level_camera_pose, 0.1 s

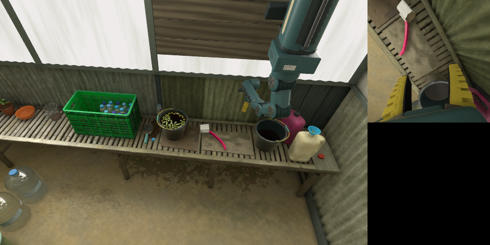R 487 1166 1279, -6 100 4, 39 -1 92, 80. Base. Camera 1520, 0 72 69, 100 0 0
R622791570494600504539499592080 B500500500

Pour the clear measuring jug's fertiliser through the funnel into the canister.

R607792566497600501519499598080
